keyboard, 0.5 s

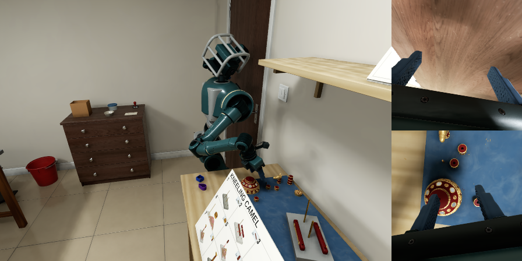R 273 603 827, 40 90 17, 44 -3 -90, 60. L 243 325 1813, 77 55 32, 37 3 -93, 110. Base. Camera 733, -1 41 91, 100 3 0

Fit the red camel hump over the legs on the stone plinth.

R> a35 f22 w30 i3 e6 l5
